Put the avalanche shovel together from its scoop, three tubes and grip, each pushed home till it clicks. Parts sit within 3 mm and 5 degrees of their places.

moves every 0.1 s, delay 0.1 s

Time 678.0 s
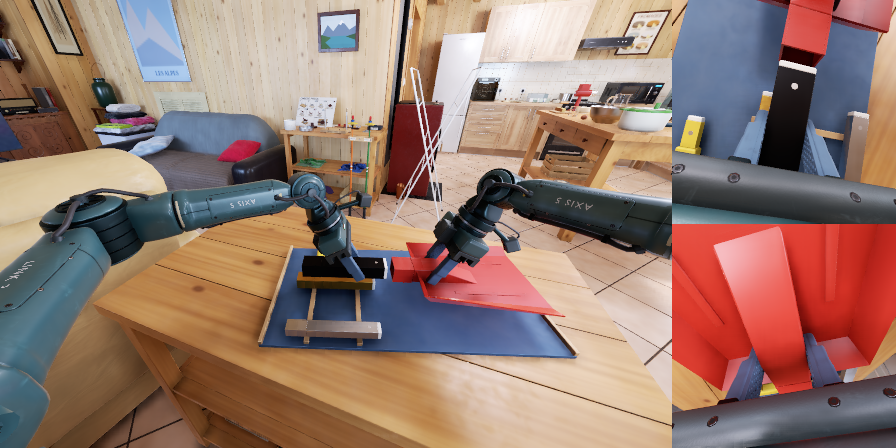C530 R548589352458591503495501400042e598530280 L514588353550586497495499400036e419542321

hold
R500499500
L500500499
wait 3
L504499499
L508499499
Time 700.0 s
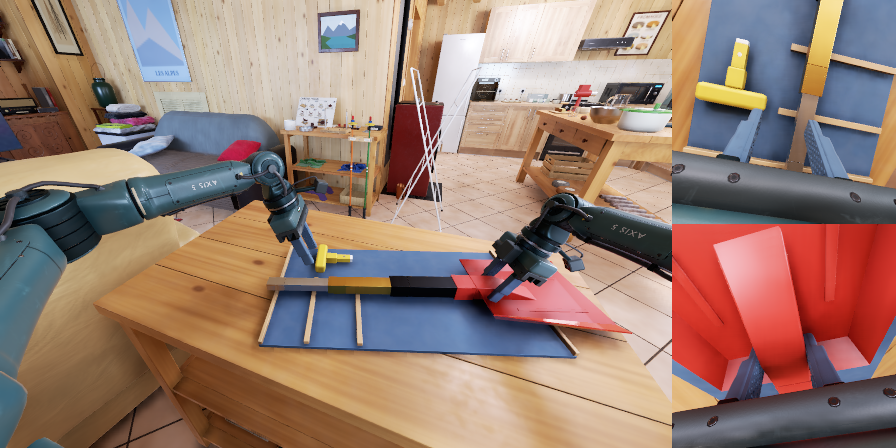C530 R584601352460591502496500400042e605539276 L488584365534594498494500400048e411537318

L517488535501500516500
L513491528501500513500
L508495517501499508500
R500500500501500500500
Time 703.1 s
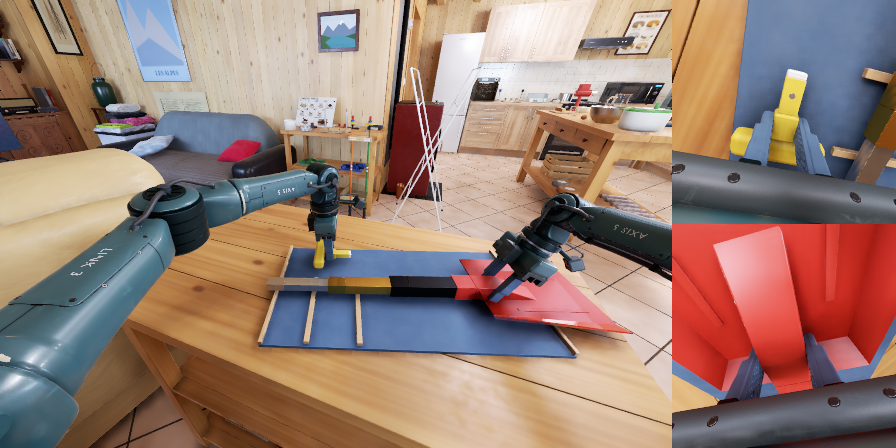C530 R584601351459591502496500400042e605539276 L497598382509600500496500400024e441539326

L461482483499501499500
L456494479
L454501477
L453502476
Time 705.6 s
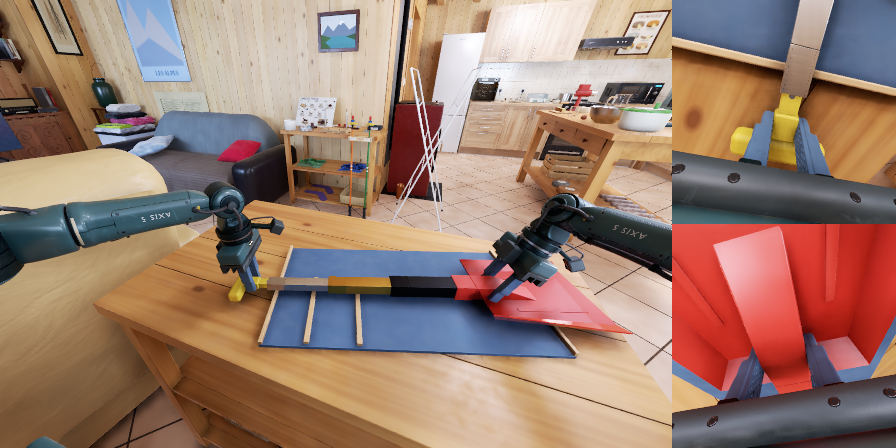C530 R584601351459591502496500400042e605539276 L454602356510599500494501400024e393540306

R493500501501500501500 L511499499500500498500
R490500501501500502500 L509499500
R487500501 L512499499
R485501501 L514499499501501497500
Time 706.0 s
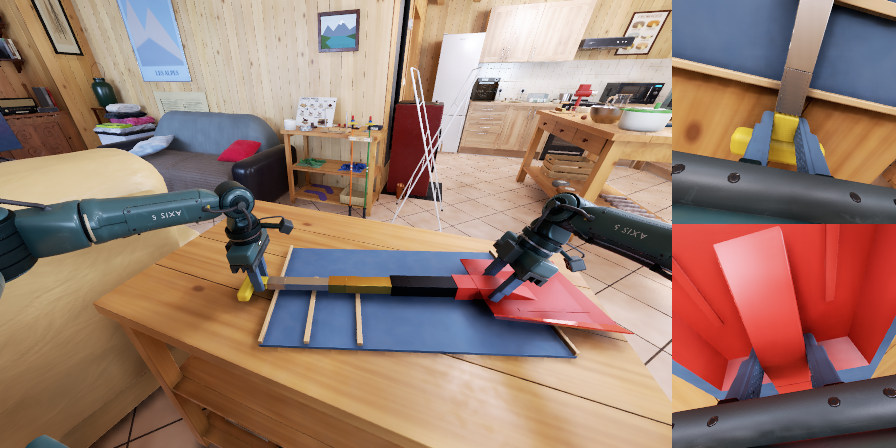C530 R584601351459591502495500400042e606539276 L458601356510599500495500400024e396539308

R483501502501499503500 L514499499
L515499499500501496500
L514499499
R487500501501499502500 L510499499501501497500
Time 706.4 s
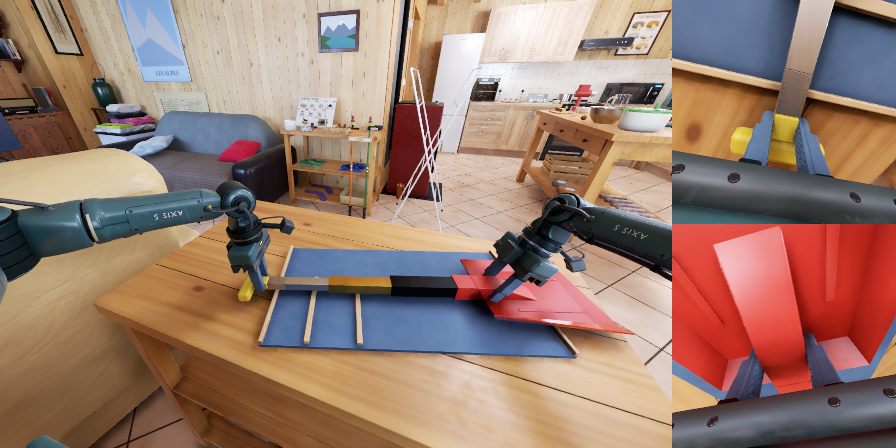C530 R584601351459591502495500400042e606539276 L458601357510600500495500400024e396539308

R492500501 L505499499501501498500
R495500501501499501500 L500499499
R498500501501499500500 L496499500500501499500
R500500501
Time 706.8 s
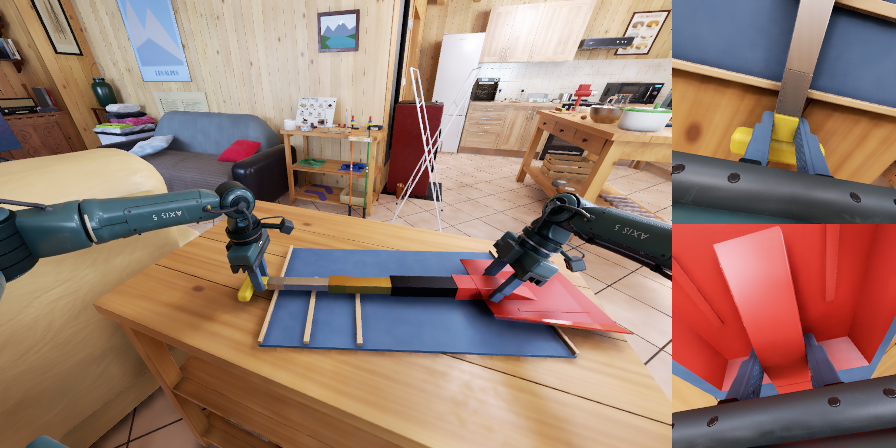C530 R584601351459591502495500400042e606539276 L458601356510599500495501400024e395539307

L498499500
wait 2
L500499500
R501502500501500499526 L501499500500501500526
hold
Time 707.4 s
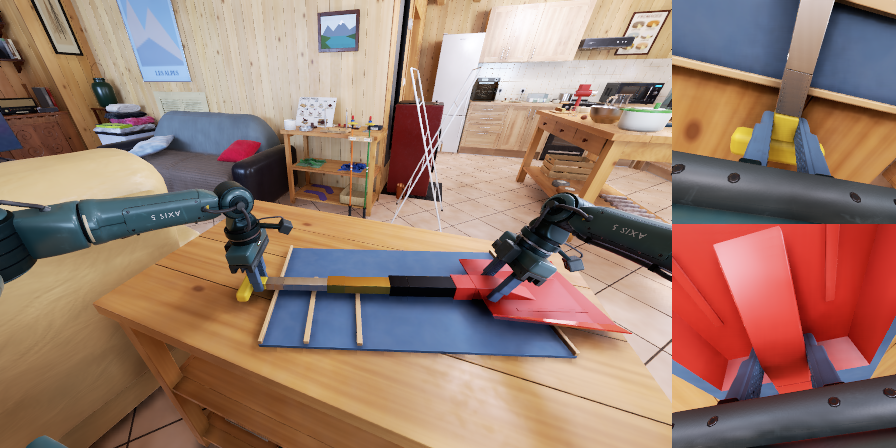C530 R583601352459591502496500400042e605539276 L458601356510599500495500400024e395539307

R501501500
hold
hold
hold
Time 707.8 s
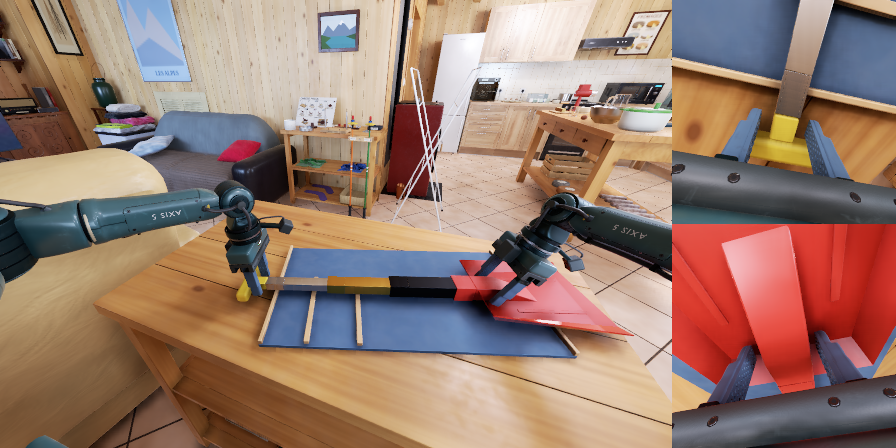C530 R583601352460592503496501400067e606539276 L458601356510599500494500400050e395539307

R501499500 L500497500
R507486499 L499483500
R514470499e501483499 L497467500
R518458499 L495456499
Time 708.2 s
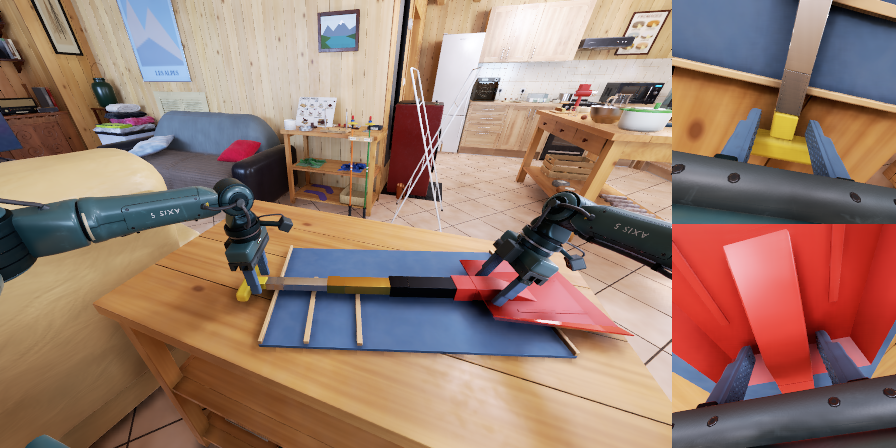C530 R584599351460592502496500400068e606538275 L458598356510599500494500400050e395538307

R519455499 L495451500
R519458499 L495454500500499499500
R516463499 L496460500
R509478500 L497477499500500500500
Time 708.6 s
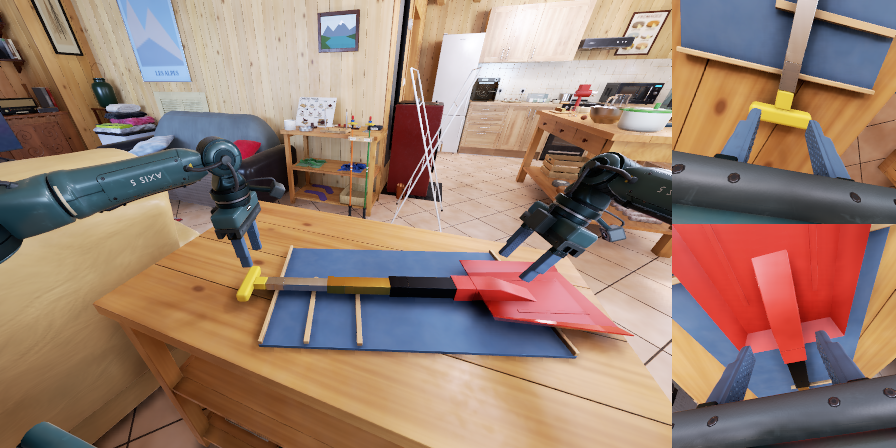C530 R593581351460592503496501400068e605530275 L456578356511599500494501400050e394533306

R503493500 L500492499
hold
hold
hold
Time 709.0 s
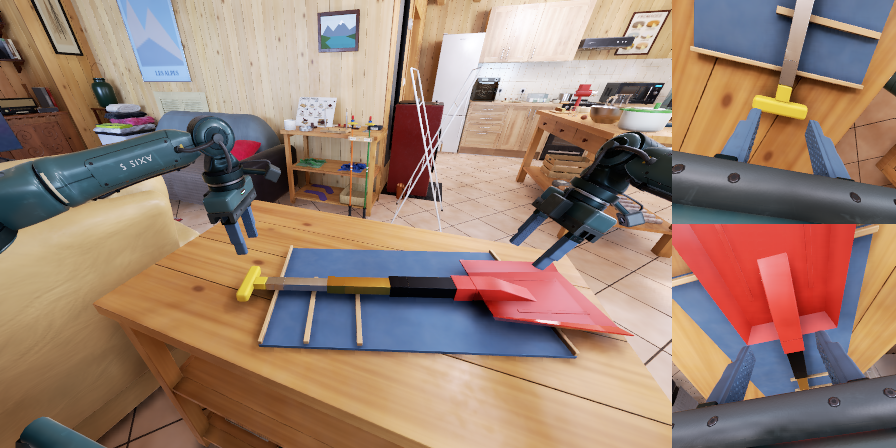C530 R595575351460592503496501400068e604528276 L455572356511599500494501400050e394531306

hold
R500501500 L500501501
hold
R501501501
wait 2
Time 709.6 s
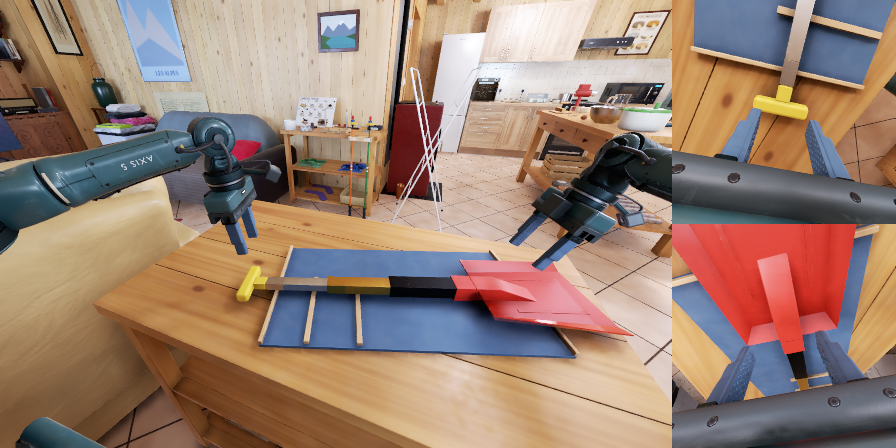C530 R595575351460592503496501400068e604528276 L455572356511599500494501400050e394531306

hold
hold
hold
hold
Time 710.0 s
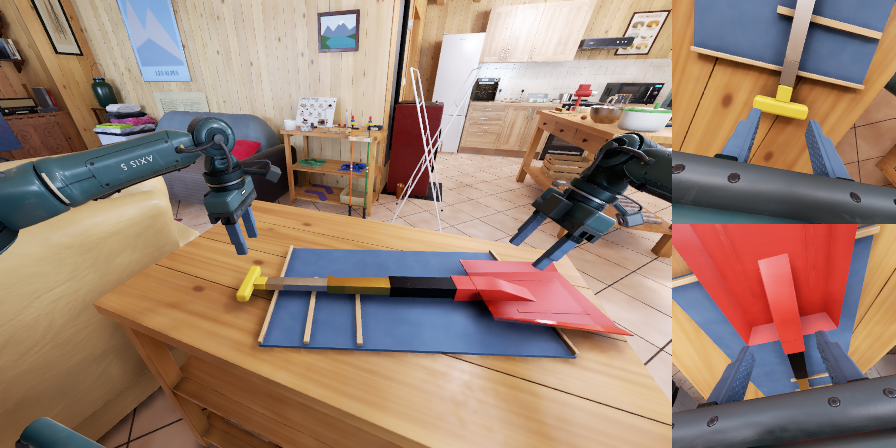C530 R595575351460592503496501400068e604528276 L455572356511599500494501400050e394531306

hold
hold
hold
hold
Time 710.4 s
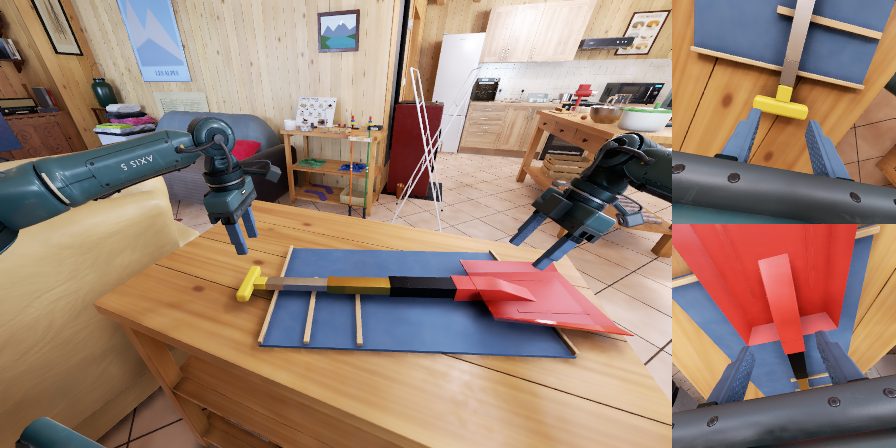C530 R595575351460592503496501400068e604528276 L455572356511599500494501400050e394531306

done
